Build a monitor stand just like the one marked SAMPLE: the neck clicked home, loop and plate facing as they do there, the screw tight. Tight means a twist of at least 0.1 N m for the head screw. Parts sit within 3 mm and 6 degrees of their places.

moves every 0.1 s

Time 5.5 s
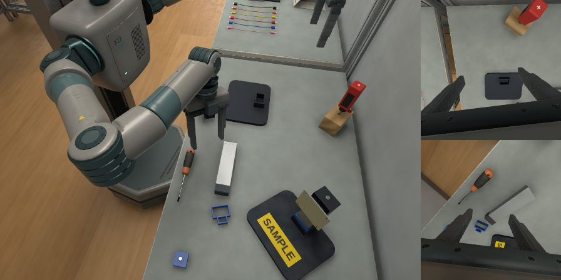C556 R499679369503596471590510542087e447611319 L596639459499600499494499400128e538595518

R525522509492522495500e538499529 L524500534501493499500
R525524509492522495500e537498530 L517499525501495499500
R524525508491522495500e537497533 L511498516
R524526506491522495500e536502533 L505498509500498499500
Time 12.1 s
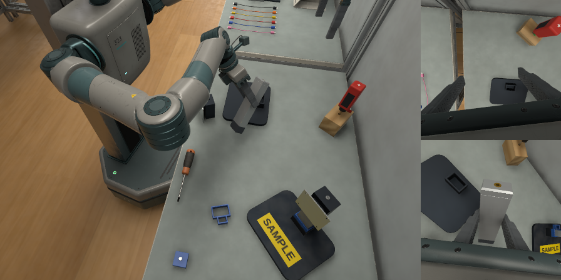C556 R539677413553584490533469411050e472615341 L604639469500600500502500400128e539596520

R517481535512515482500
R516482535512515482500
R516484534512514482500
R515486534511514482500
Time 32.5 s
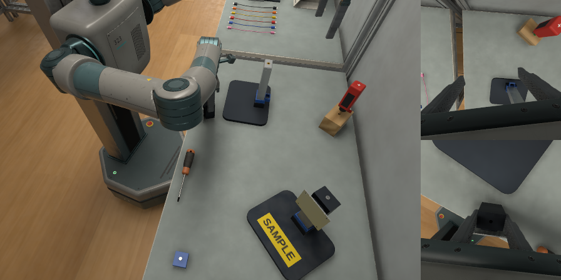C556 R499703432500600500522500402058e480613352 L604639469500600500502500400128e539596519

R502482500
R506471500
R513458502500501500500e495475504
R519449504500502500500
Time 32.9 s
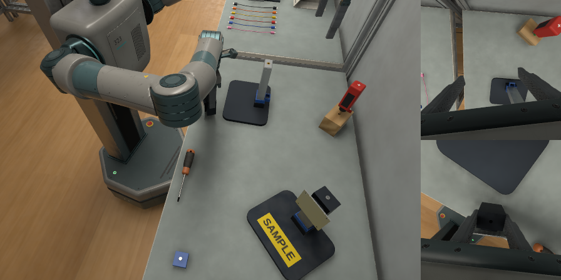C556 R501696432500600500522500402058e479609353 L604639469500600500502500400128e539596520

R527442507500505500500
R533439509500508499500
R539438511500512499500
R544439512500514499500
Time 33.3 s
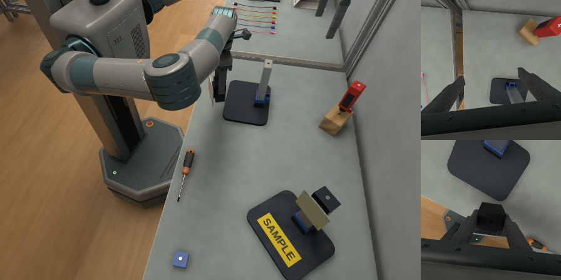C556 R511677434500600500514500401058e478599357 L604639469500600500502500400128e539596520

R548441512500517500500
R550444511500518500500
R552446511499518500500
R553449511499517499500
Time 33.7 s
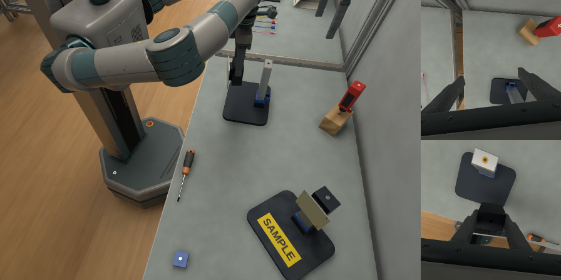C556 R527659438499600500495500400058e480591368 L604639469500600500502500400128e539596520

R554454513499515499500
R554462514500512499500
R550472512500508499500
R543481510500505499500
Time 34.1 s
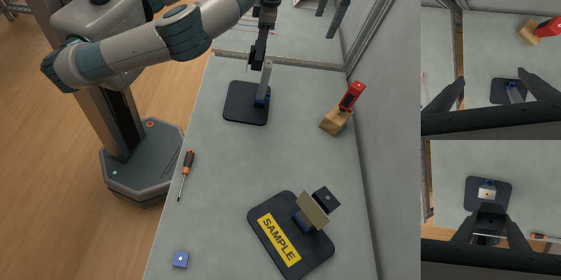C556 R545646442498600500481500402058e484589384 L604639469500600500502500400128e539596520

R531491506
R520498504
R510501501
R504501500
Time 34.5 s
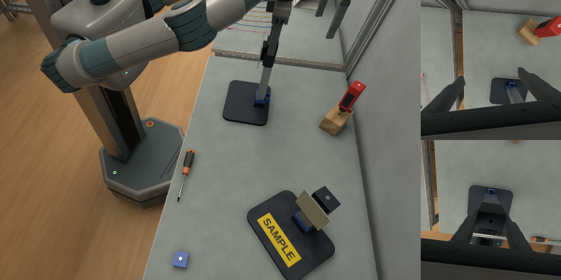C556 R554645444499600500479499402058e487591394 L604639469500600500502500400128e539596520

R501499500500500499500
R499499500
hold
hold
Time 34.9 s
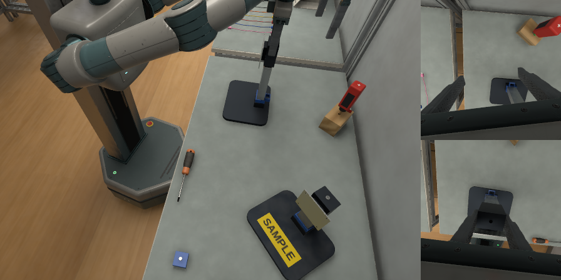C556 R554645444500600500479500402058e487591394 L604639469500600500502500400128e539596520

R498500499
R498502499
R498506499
R498511499
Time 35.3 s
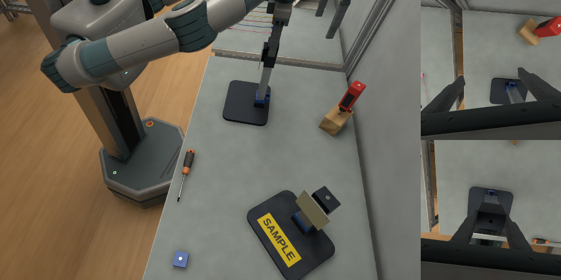C556 R554646444500600500479500402058e487591394 L604639469500600500502500400128e539596520

R498517498
R498523498
R498530498
R498534498
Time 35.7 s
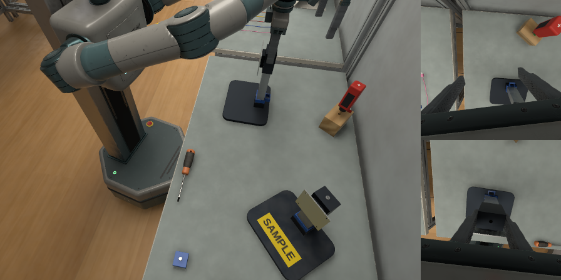C556 R554654444500600500479500402058e488594391 L604639469500600500502500400128e539596520

R498534498
R498533499
R498526499
R498520499
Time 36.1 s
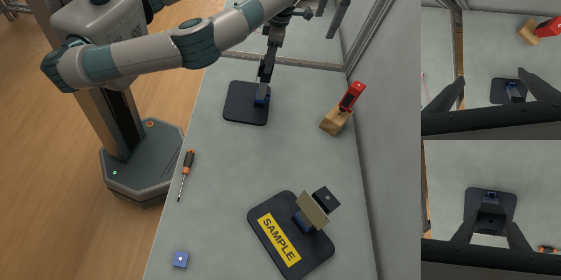C556 R554665444500600500479500402058e490599388 L604639469500600500502500400128e539596520

R498513499
R498508499
hold
R498503499500500500500
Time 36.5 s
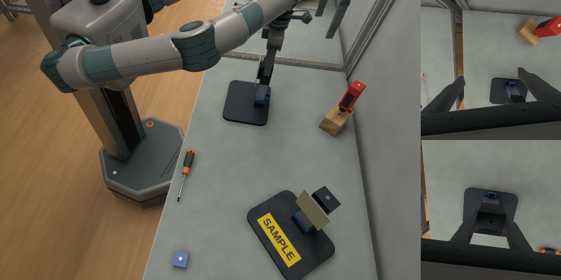C556 R554667444500600500479500402058e490601387 L603638469500600500502500400128e539595520

hold
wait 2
R498503499500500500527
R498502499
R498499499
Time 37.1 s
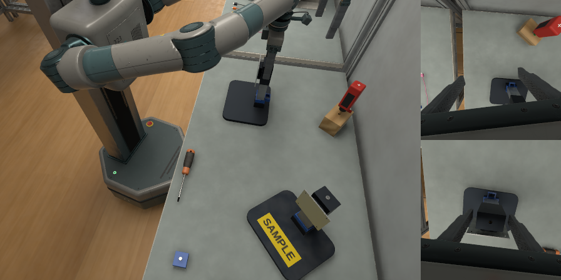C556 R554668444500600500479500402085e490601387 L604639469500600500502500400128e539596519

R498492499
R498483500
R497475498
R494469492
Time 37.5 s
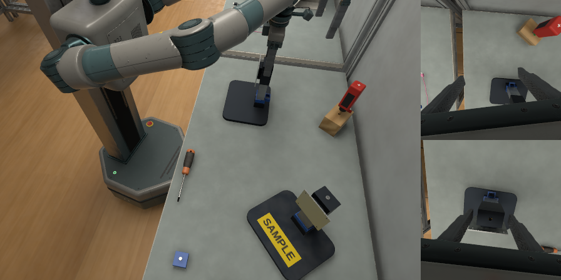C556 R554663444500600500479500402085e490600388 L604639469500600500502500400128e539596520

R490466484
R484470471
R479476459e483484462
R474486447
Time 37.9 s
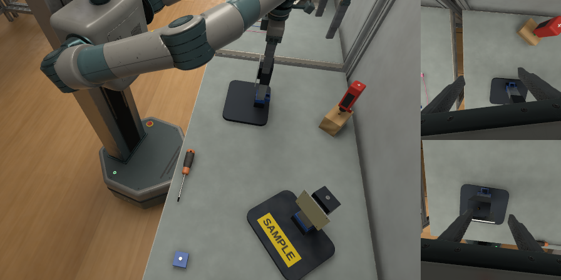C556 R550654437500600500479500402085e486594381 L604639469500600500502500400128e539596520

R470495440
R467503436
R467507435500500500494
R467510435
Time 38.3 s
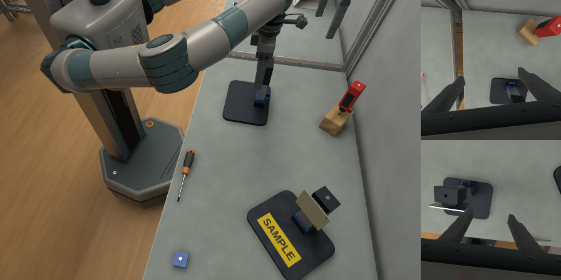C556 R540655415501600500479500402078e477592361 L604639469500600500502500400128e539596520

R467511436500500501484
R467513437
R468514437500500501489
R469515437e463512451
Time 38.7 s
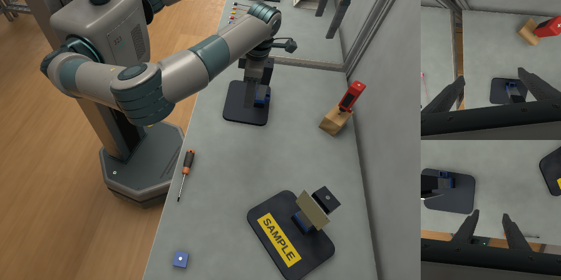C556 R530659395501600501479501402056e465595342 L604639469500600500502500400128e539596520

R469516436499500500490e461513454
R469516436e460515456
R468516436500499501494e459517458
R468517437e458519460
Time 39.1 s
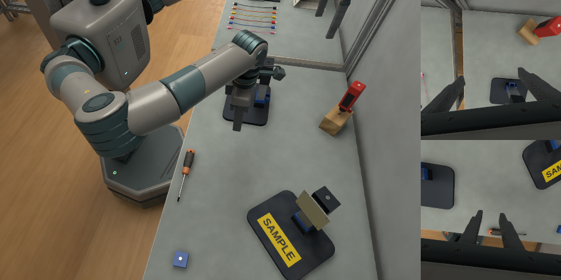C556 R520664374501600500479500402040e452599327 L603638469500600500502500400128e539596520

R468519437e457519463
R469520439
R470519439499500500500
R469520440
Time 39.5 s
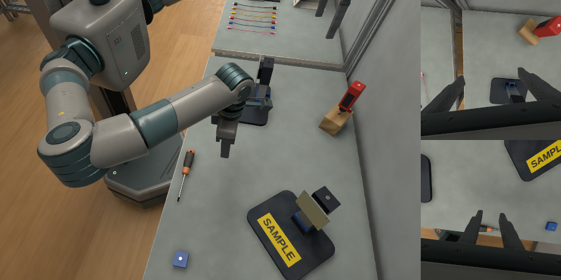C556 R511670357500600501480501402040e437605315 L603639468500600500502500400128e539596520

R468520439499500500503
R468522439
R468523438e454520479
R469523438500500500495
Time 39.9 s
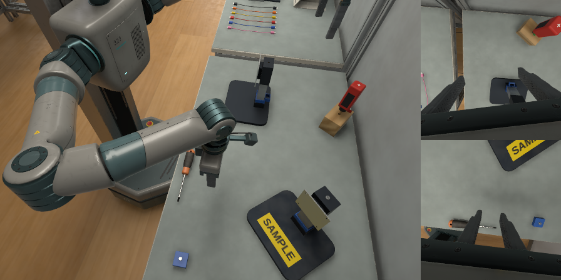C556 R500678335500600500480500402043e422612307 L603638468500600500502500400128e539596520

R469522438
R469523440
R469525441
R471527441
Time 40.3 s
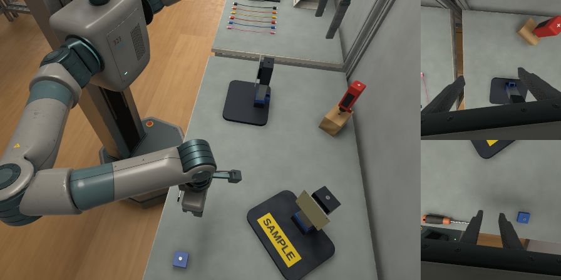C556 R491686315500600501480501402038e407618302 L603638468500600500502500400128e539596519

R472527441e472515494
R473530443
R474531446
R476531452
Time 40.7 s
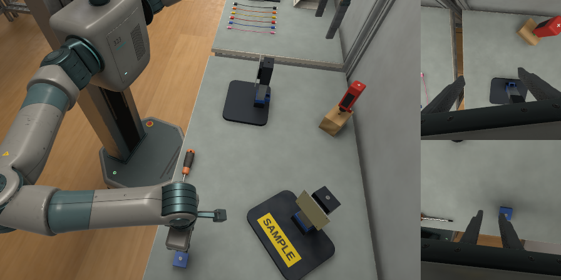C556 R482696297500600501480501402038e398624300 L603638468500600500502500400128e539596519

R480529460
R485524471
R489518481
R494510491
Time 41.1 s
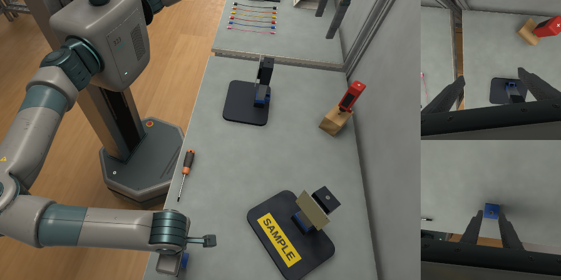C556 R477704287500600501480501402038e393628300 L603638468500600500502500400128e539596519

R497504496
hold
hold
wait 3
R500498503
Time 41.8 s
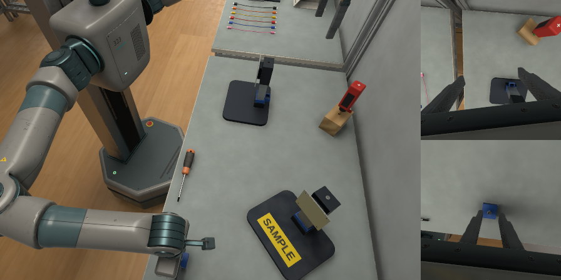C556 R477705286500600500480500402038e393629300 L603638468500600500502500400128e539596519

hold
R500498503
hold
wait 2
R500503502
